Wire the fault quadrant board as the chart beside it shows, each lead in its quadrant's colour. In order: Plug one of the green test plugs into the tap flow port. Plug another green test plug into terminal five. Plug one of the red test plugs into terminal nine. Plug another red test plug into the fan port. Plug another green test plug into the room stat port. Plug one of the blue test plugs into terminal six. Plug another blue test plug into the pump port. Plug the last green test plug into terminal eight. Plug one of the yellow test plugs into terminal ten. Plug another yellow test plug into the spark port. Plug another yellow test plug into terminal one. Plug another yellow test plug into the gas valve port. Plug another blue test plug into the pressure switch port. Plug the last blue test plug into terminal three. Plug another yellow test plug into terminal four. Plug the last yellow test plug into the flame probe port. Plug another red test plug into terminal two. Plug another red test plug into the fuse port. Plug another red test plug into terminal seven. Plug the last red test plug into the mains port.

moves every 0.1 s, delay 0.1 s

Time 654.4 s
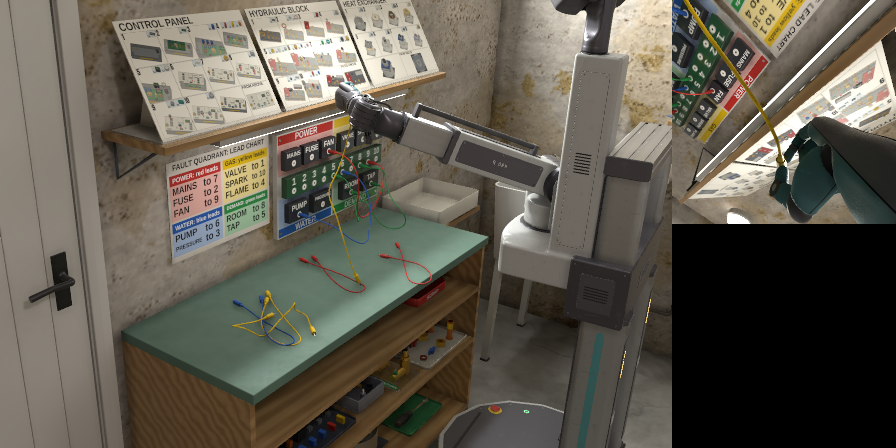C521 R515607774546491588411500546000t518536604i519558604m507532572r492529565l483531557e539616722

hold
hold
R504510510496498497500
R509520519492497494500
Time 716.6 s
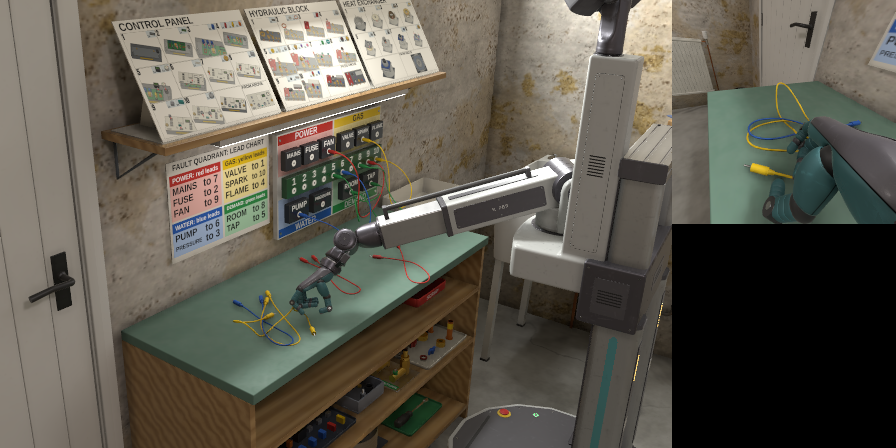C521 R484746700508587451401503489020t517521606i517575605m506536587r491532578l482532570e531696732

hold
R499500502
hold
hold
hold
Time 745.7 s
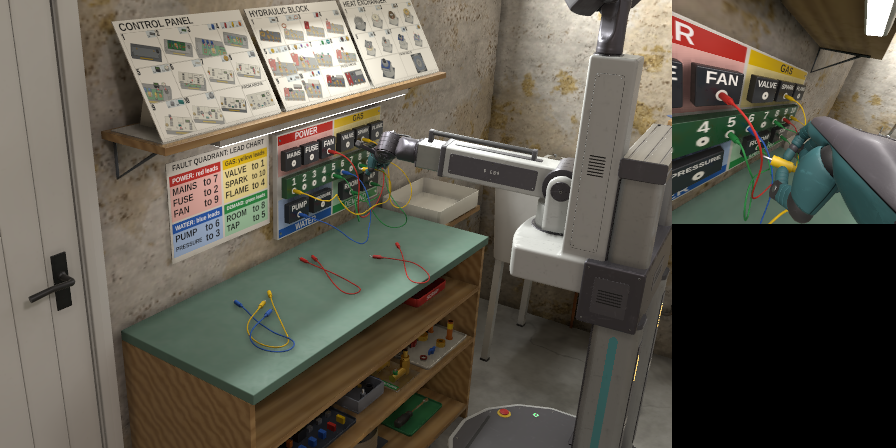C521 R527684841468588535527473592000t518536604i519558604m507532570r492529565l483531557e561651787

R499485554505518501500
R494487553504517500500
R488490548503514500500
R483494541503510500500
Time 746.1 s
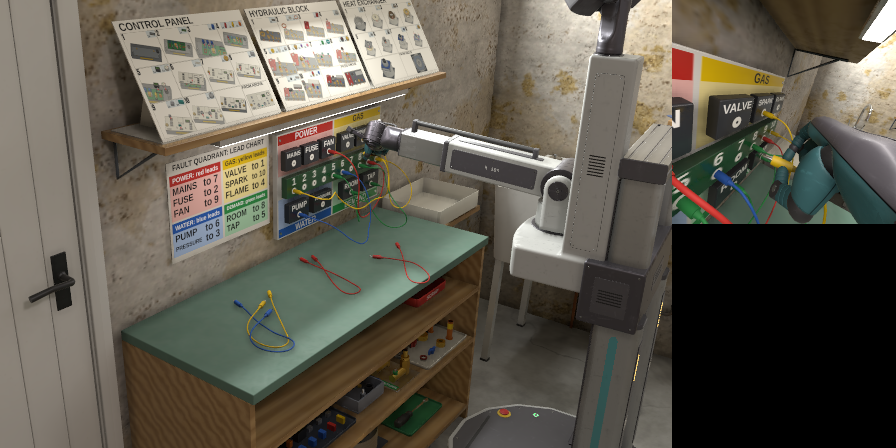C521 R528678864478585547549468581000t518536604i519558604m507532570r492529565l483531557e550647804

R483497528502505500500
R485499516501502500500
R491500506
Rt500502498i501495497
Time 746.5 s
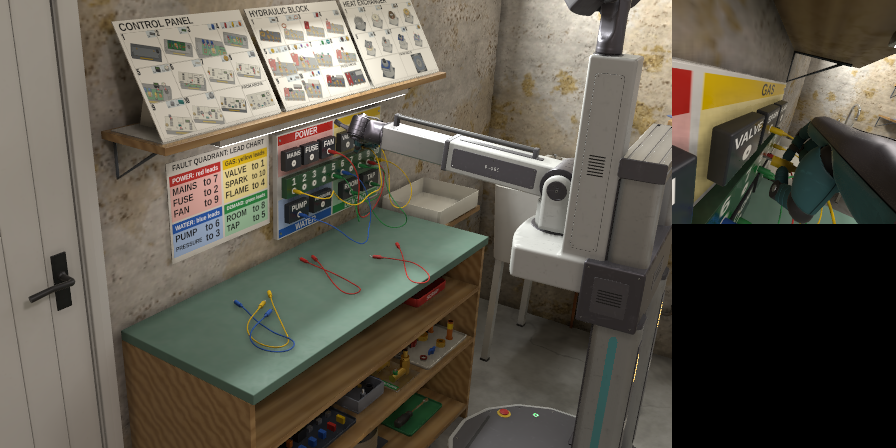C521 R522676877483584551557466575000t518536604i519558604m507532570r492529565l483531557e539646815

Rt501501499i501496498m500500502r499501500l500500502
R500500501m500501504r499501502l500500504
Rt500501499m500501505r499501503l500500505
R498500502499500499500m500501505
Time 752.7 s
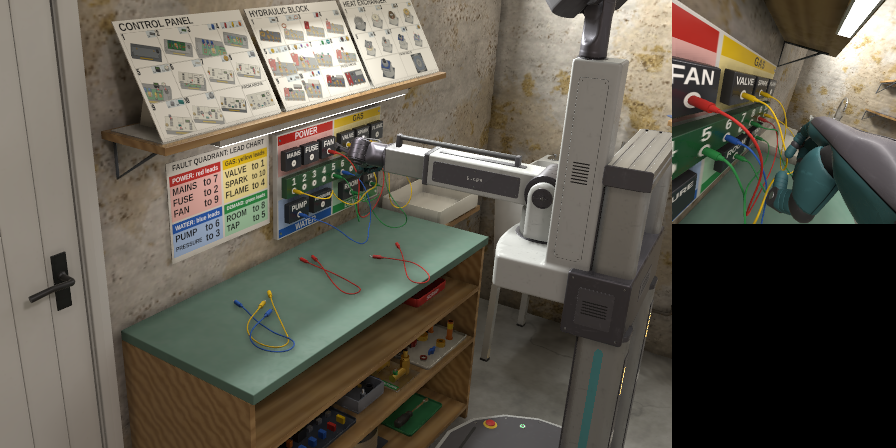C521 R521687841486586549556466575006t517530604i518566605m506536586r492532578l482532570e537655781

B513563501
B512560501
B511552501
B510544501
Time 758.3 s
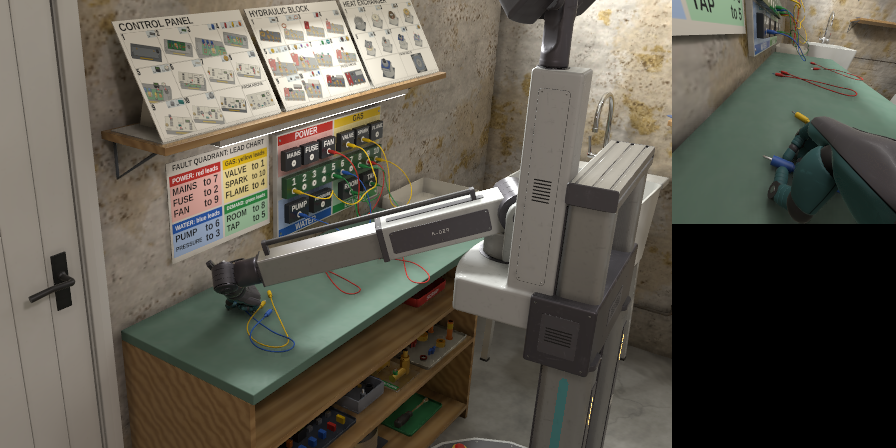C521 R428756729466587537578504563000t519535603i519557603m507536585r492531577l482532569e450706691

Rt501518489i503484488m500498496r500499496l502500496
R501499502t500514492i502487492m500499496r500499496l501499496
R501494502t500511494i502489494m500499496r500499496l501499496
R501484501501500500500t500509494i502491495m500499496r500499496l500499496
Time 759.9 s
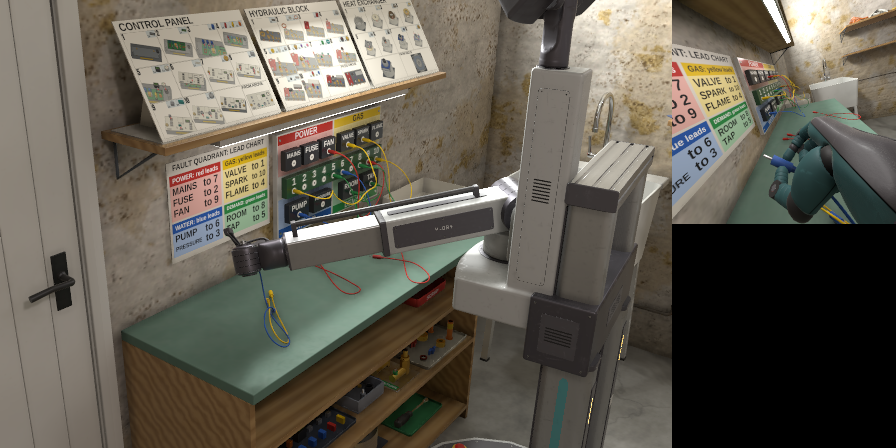C521 R439706718451553569574484565000t518536605i519558604m507532571r492529565l483531557e469683669

R510454489514498506500
R510453490514498506500
R510452491514498506500
R509453491512498506500
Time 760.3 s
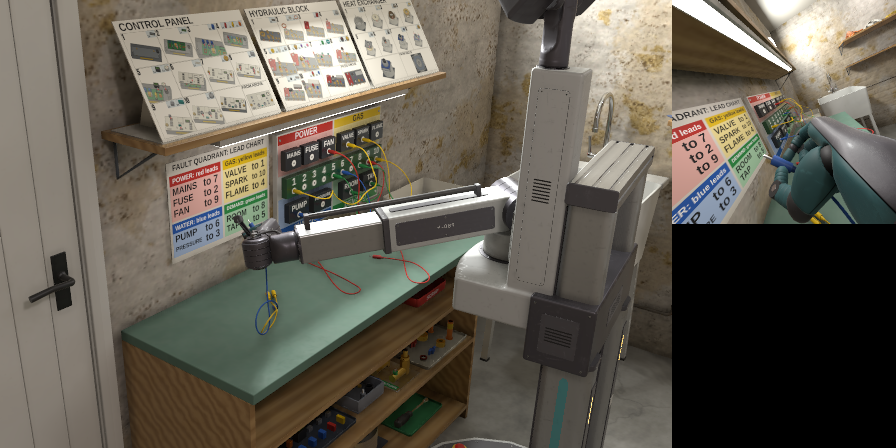C521 R443686714445534576574477564000t518536605i519558604m507532570r492529565l483531557e476675663

R508453492511498506500
R508452493511498506500
R508452493510499506500
R507452494509499505500
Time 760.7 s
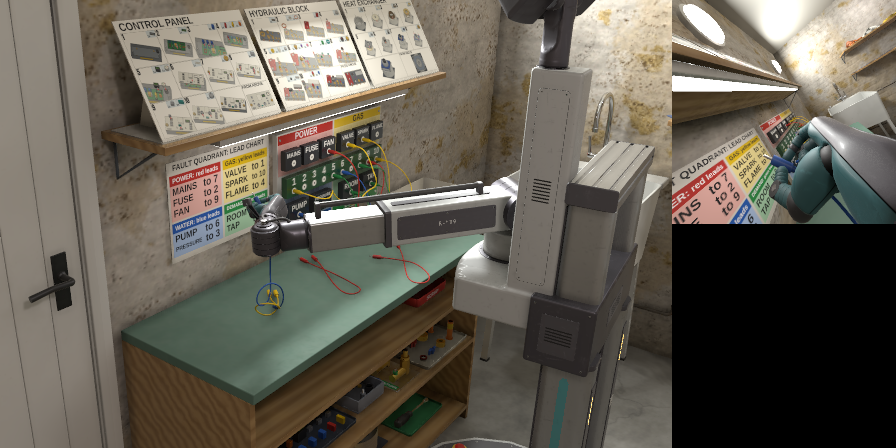C521 R446665710440517579574473562000t518536605i519558604m507532570r492529565l483531557e481666660

R506451494508499505500
R506452495507499505500
R506451496506499505500
R506450498505499504500
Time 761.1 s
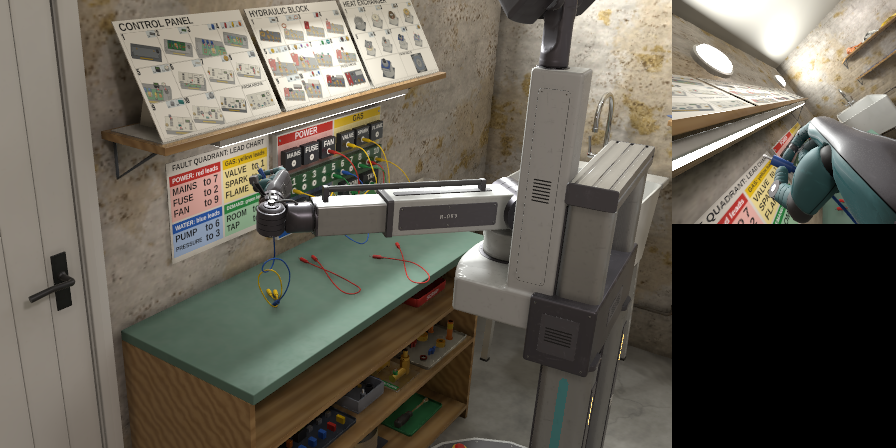C521 R449644707439504579575471560000t518536605i519558604m507532570r492529565l483531557e484654658

R506450498504500504500
R507451499503500504500
R507451500502500503500
R507450502501501503500
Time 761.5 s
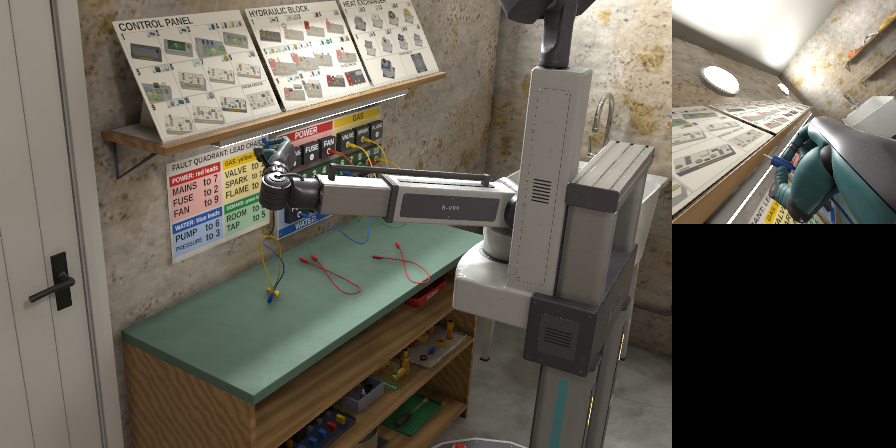C521 R452623705438497579576472559000t518536605i519558604m507532570r492529565l483531557e487639657

R507450503500501503500
R508451504498501502500
R509450505496501502500
R510450507495502501500
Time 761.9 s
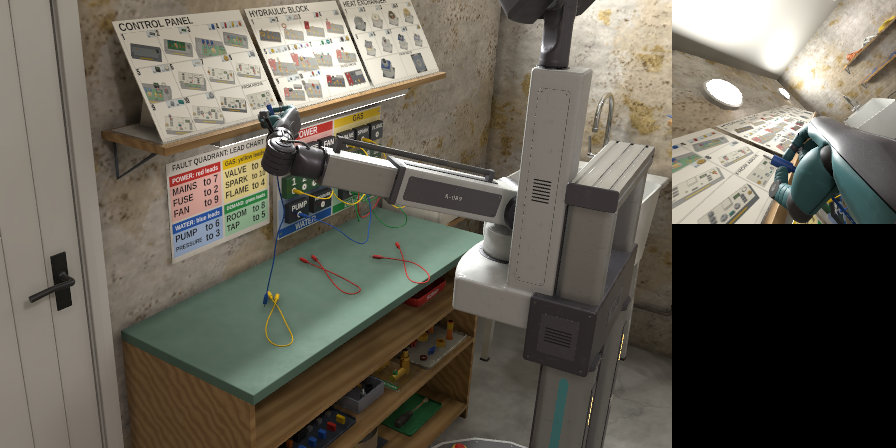C521 R455602706439496579578475558000t518536605i519558604m507532570r492529565l483531557e488621657

R511452509495502501500
R513464513495502501500
R514478517495502500500
R510490514t500504498m500500499r500500498
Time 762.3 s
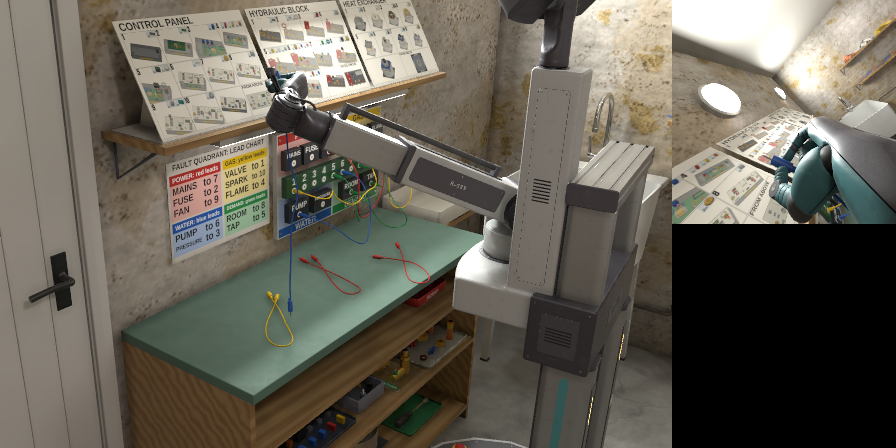C521 R460583709441501581579481558000t518536605i519558604m507532570r492529565l483531557e490601659

R504497507t501502498i501495497m500500501l500500501
Ri501496498m500501503r500501500l500500503
Rt500501498m500501505r500501502l501500504
Rm500501505r500501503l501500505
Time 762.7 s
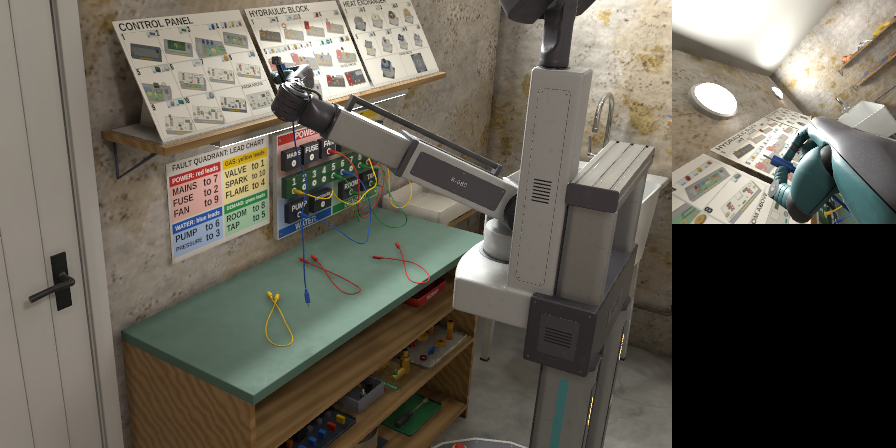C521 R463580712442503581580482557000t519535605i519558604m507532571r492529565l483531557e493598661

Rm500500504
R499500503
hold
Rm500501501r499500500l500501502
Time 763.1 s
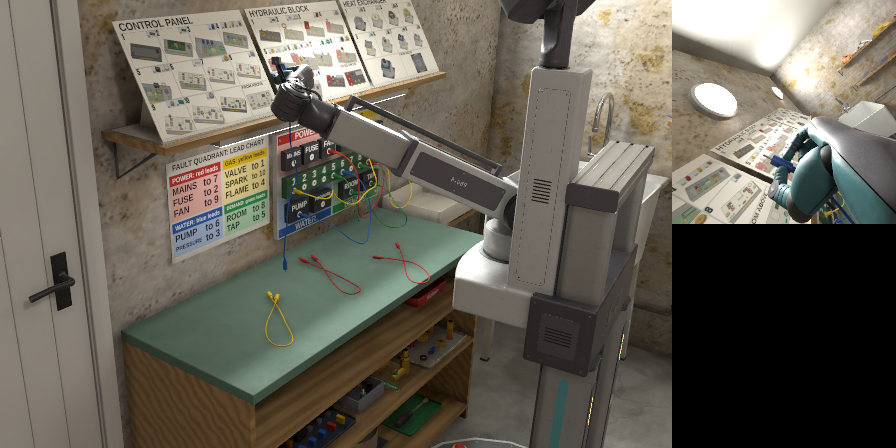C521 R463580712442503582580482557000t519535604i519558604m507533576r492530569l483531561e492598661

R499500502
hold
hold
hold
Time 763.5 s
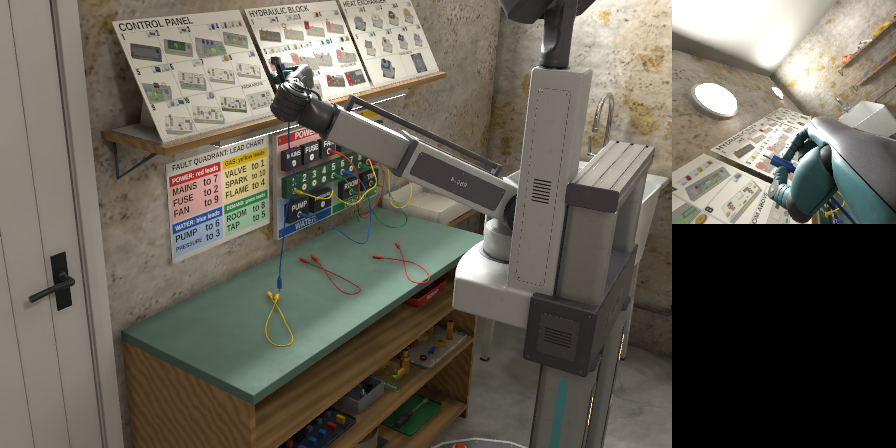C521 R463580712442503582580482557000t519535604i519558604m507534577r492530570l482531562e492598661

hold
hold
hold
hold
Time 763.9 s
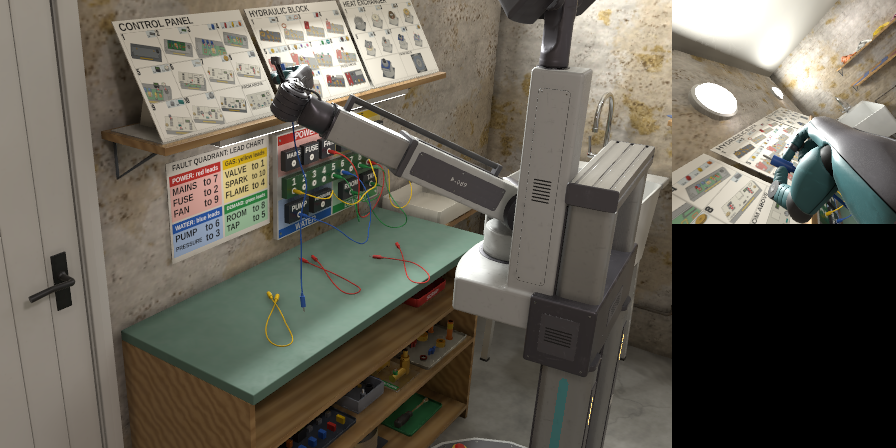C521 R463580712442503582580482557000t519535604i519558604m507534577r492530570l482531562e492598661

hold
hold
hold
hold
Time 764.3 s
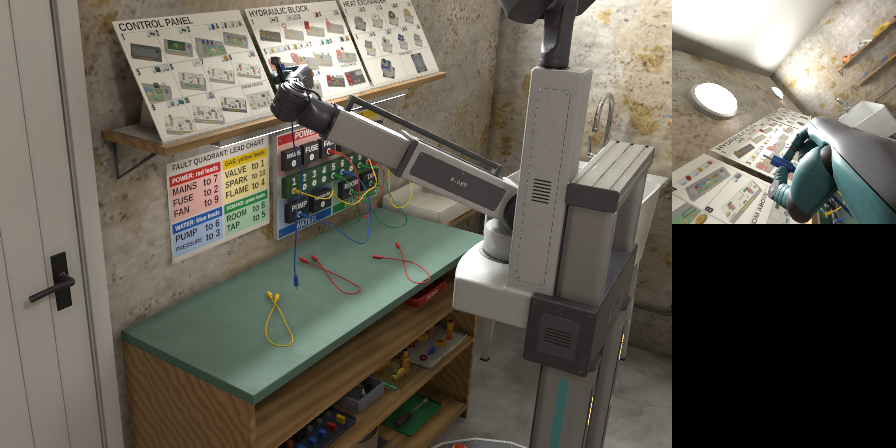C521 R463580712442503582580482557000t519535604i519558604m507534577r492530570l482531562e492598661

hold
hold
hold
hold
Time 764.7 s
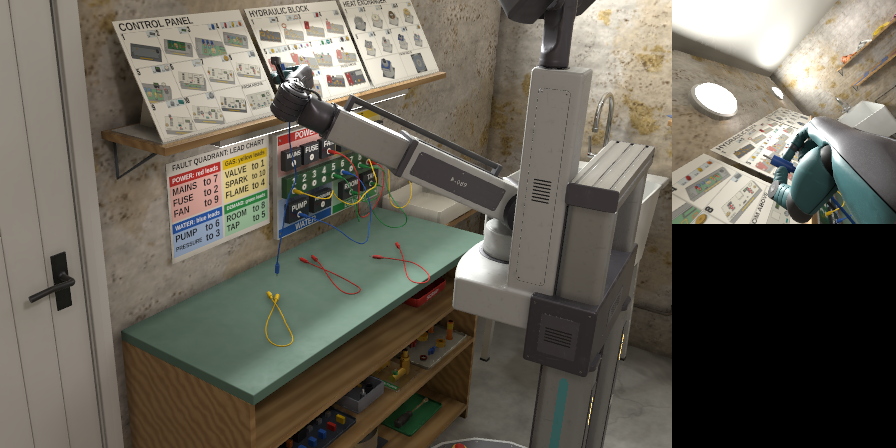C521 R463580712442503582580482557000t519535604i519558604m507534577r492530570l482531562e492598661

hold
hold
hold
hold
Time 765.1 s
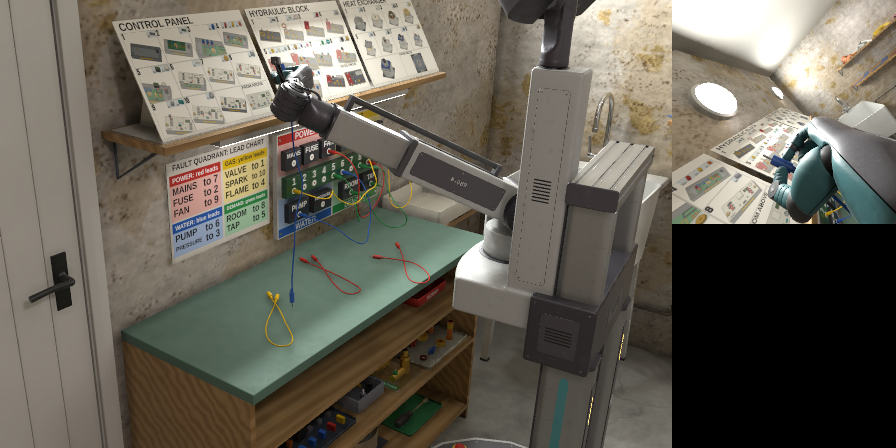C521 R463580712442503582580482557000t519535604i519558604m507534577r492530570l482531562e492598661

hold
hold
hold
hold
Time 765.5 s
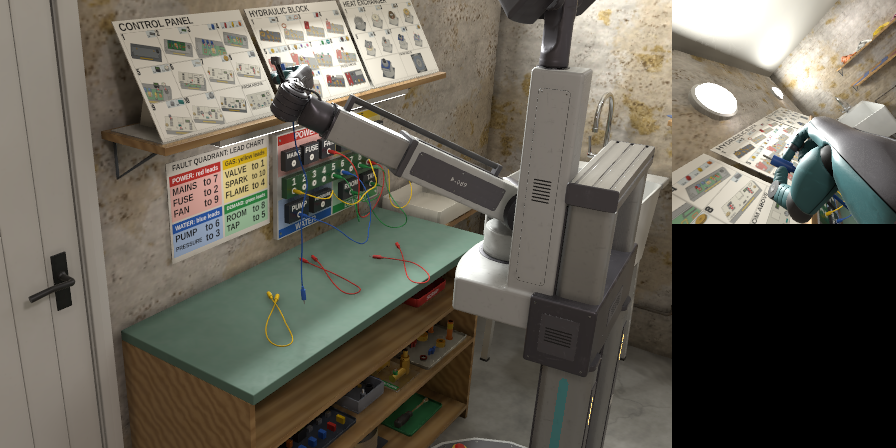C521 R463580712442503582580482557000t519535604i519558604m507534577r492530570l482531562e492598661

hold
hold
hold
hold
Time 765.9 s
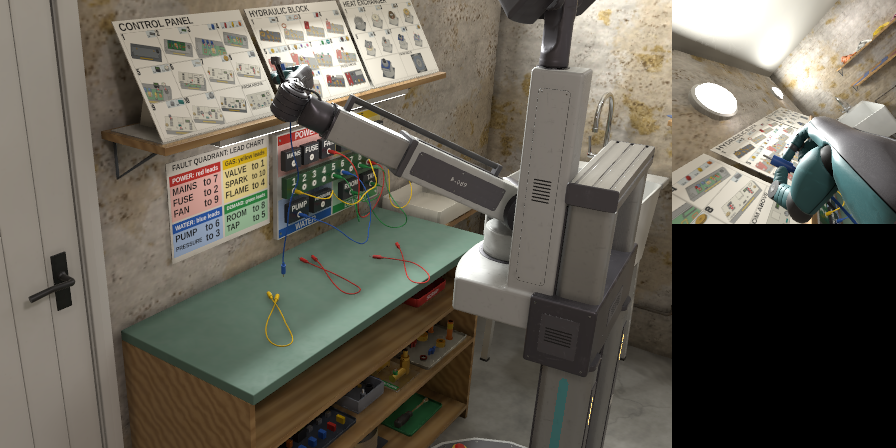C521 R463580712442503582580482557000t519535604i519558604m507534577r492530570l482531562e492598661

hold
hold
hold
hold
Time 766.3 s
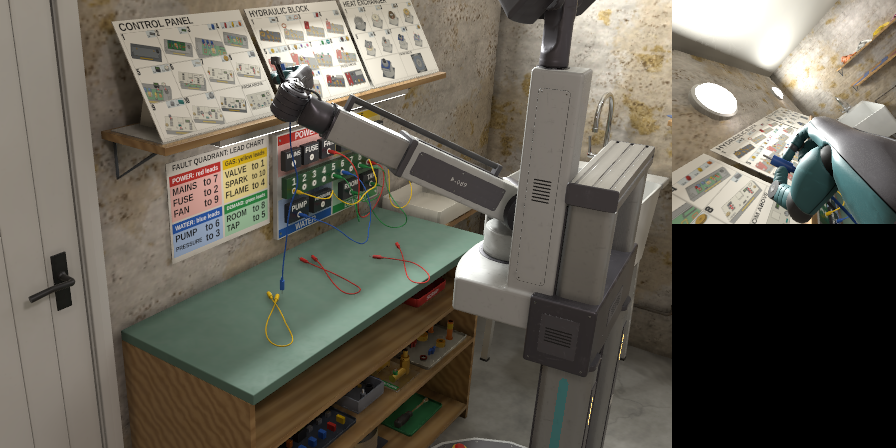C521 R463580712442503582580482557000t519535604i519558604m507534577r492530570l482531562e492598661

hold
hold
hold
hold
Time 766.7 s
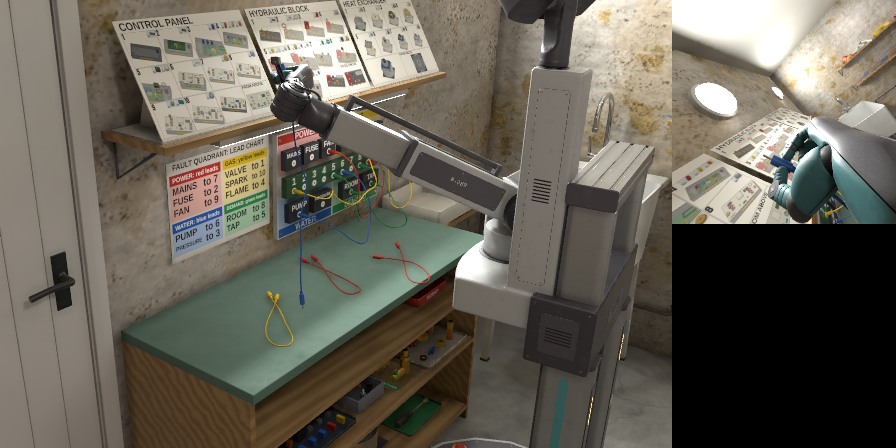C521 R463580712442503582580482557000t519535604i519558604m507534577r492530570l482531562e492598661

hold
hold
hold
R508512513
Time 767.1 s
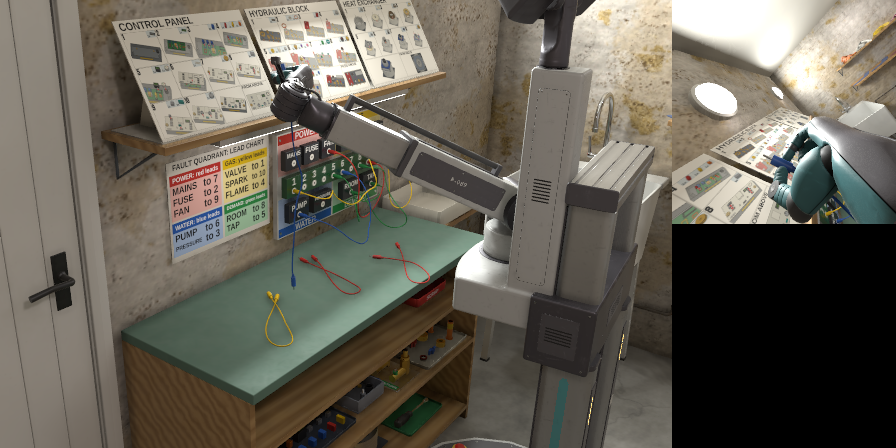C521 R463580712442503582580482557000t519535604i519558604m507534577r492530570l482531562e492598661

R517523525
R522529531
R521529530499500500500i501495497l501500501
R521530530t499503499i501494497m500499499r500500498l501500500
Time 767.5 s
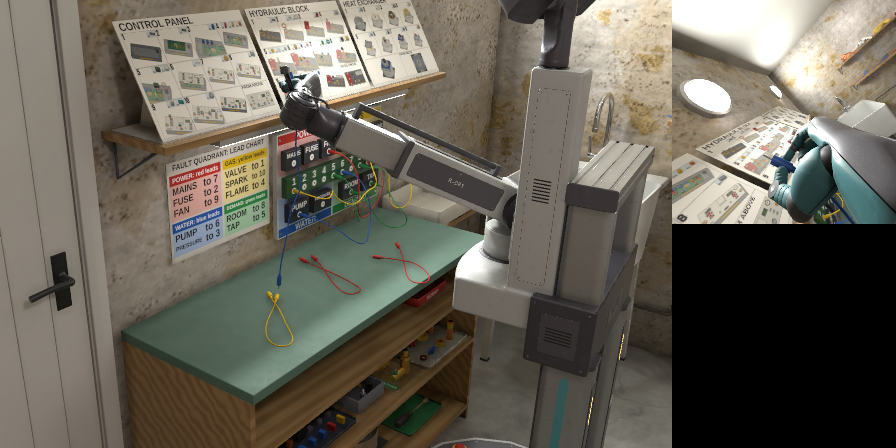C521 R469588720442503581580482558000t519535604i519558604m507534577r492530570l482531562e499605668

R520529529t499503498i501493496m500499497r500500496l501500499
R520529529t500504498m500499496l501500498
R519527527t500505497i501493496m500499496r500500496l501500497
R516523523m500500496r500500496
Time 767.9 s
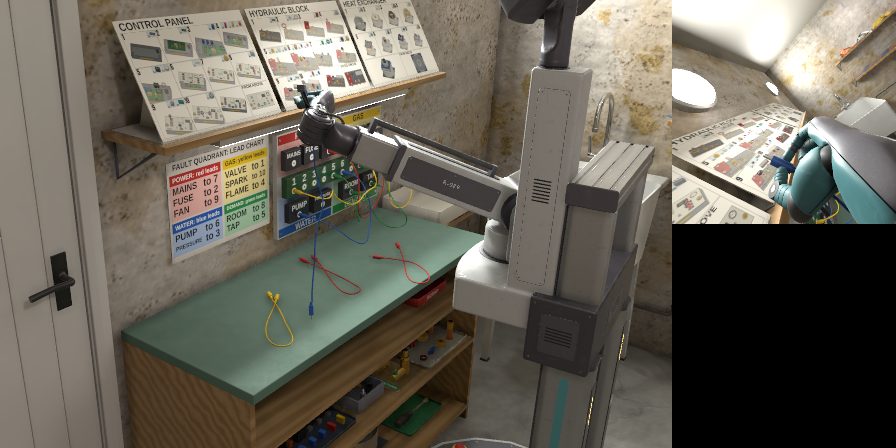C521 R477600731442503581580482558000t518535605i519557603m507533575r492530568l483531560e508616678

R512518518l501500498
R509517518497502498500m500500498r500499497
R508520522495503496500t500503497i501495497
R509527529492504495500t500503498m500500501r500500499l501500502
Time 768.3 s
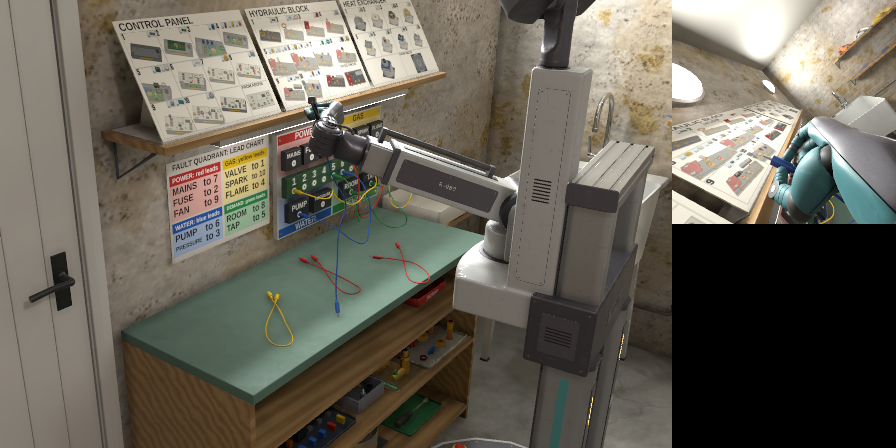C521 R483609740443505582580482557000t518535605i519557603m507533571r492529565l483531557e514624685

R512534535490505493500m500500502
R512536537489505492500t500504497i501494497l501500502
R513537538488505492500m500500499l501500500
R513536538488504492500t500505496i501493496r499500498
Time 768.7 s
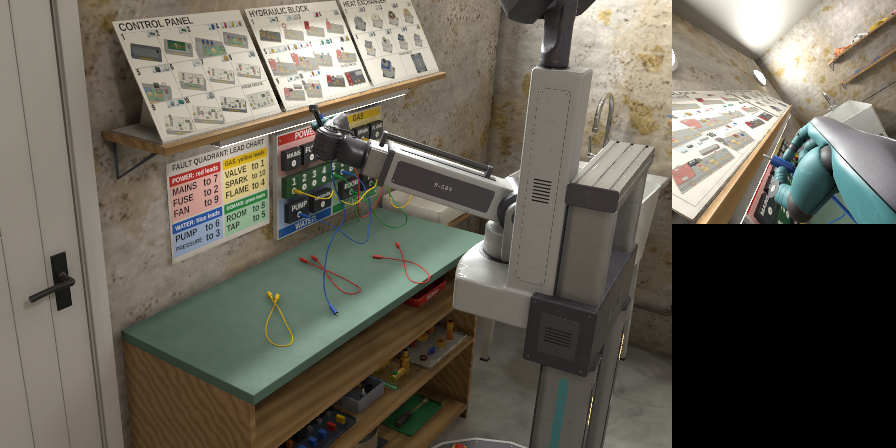C521 R488623753449520584582482554000t519535605i519557603m507533572r492529565l483531558e516629695

R513536539488503492500
R513536538487501492500m500500499
R513537538486501492500
R514536538486500492500
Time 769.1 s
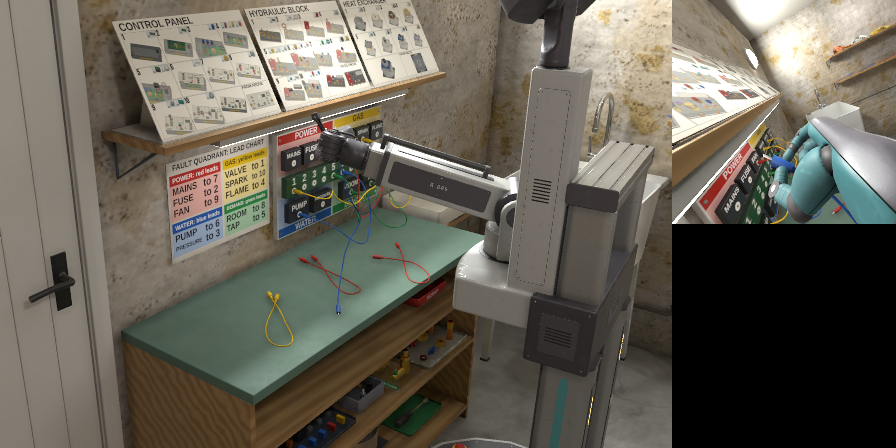C521 R494640769456539581582482554000t519535605i519557603m507533571r492529565l483531557e519634708

R515536538486500493500
R516537537487499493500
R516537537487498494500
R517537537486498495500
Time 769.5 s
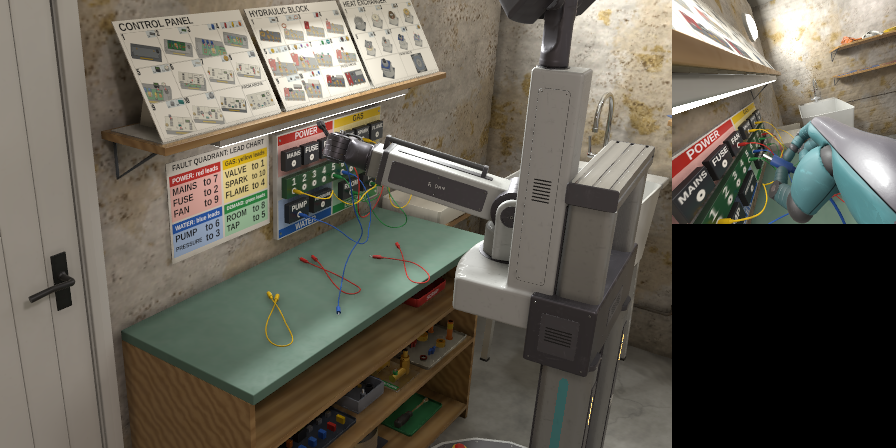C521 R501656784461558571580484557000t519535605i519557603m507533570r492529565l483531557e523639723

R517537537486497495500
R518537537487496495500
R518537537488496496500
R518538537488495497500
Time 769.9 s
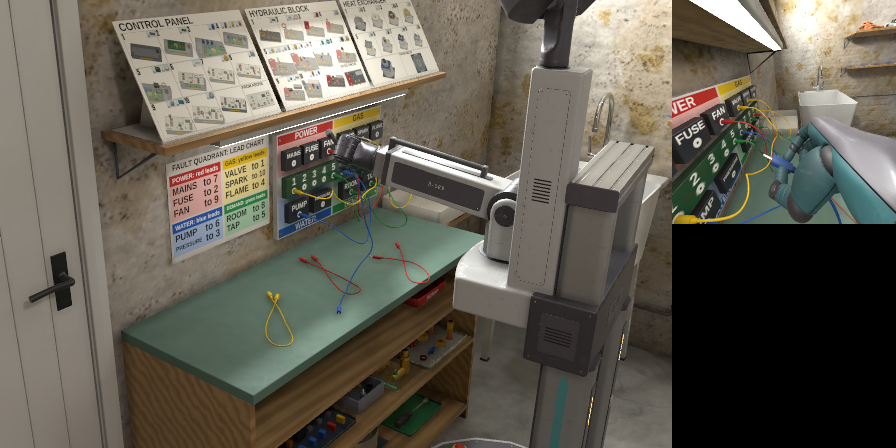C521 R508673799462573557577490563000t519535605i519557603m507533570r492529565l483531557e529645739

R518538536488495498500
R518538537489494499500
R516537537490493499500
R513537539491492500500
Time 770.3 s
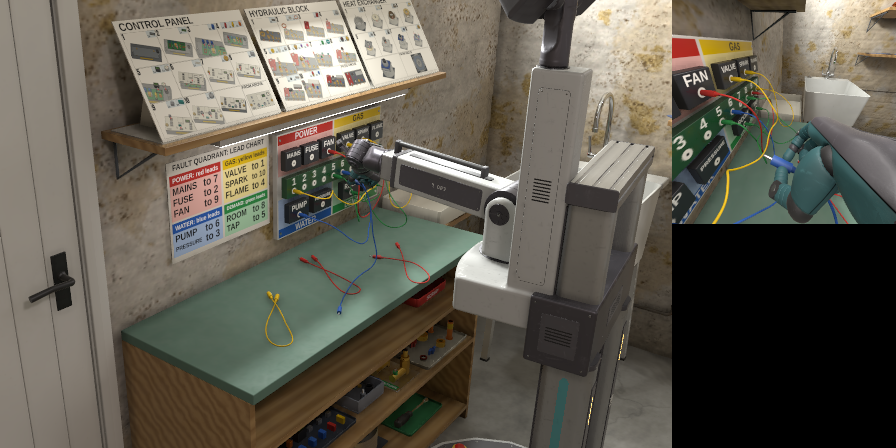C521 R516689814461582541572499570000t519535605i519557603m507533570r492529565l483531557e537652755

R506535540492491500500
R494529540494491500500
R482523538496493500500
R471516534498496500500
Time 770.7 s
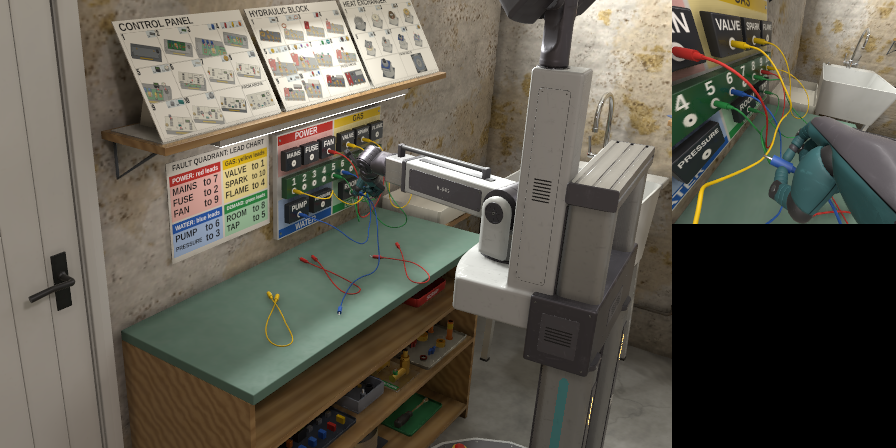C521 R518704829457586526563508578000t519535605i519557603m507533570r492529565l483531557e541660774

R465513530
R467517525
R472523520
R478527515
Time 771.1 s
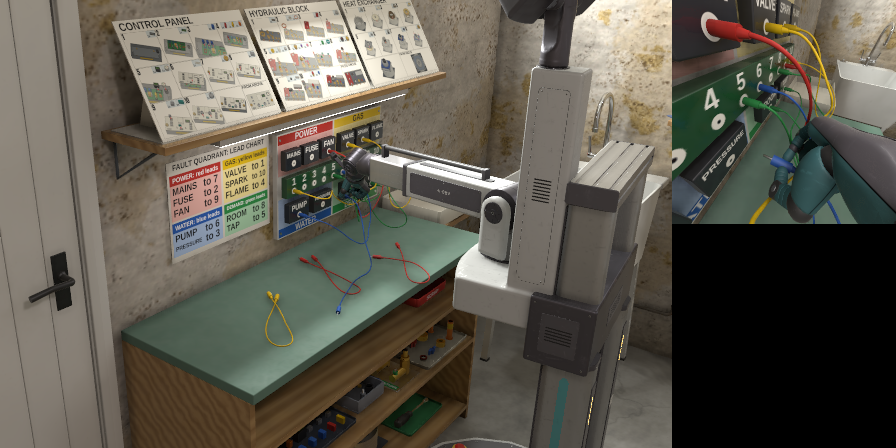C521 R506711842456587523560509580000t519535605i519557603m507533570r492529565l483531557e530665788

R483527512
R488521509
R492514506
Ri501494497m500500499
